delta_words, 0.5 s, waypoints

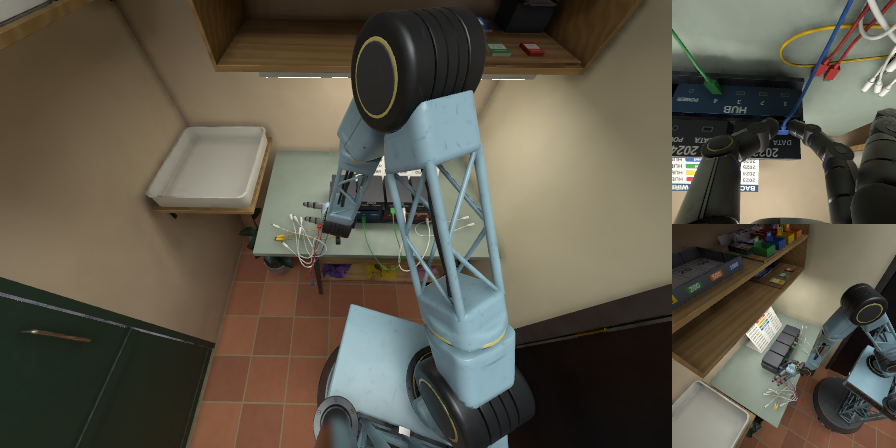R 5 785 579, 0 73 68, -100 -1 1, 10, tips 0 -18 175, 30 121 160, 0 15 178, -30 126 156. Base. Camera 896, 0 83 55, 100 0 0

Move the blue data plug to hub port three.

R near 22 tipaway 0 close 10t500530484i500505495m500455471r500500500 B500500500
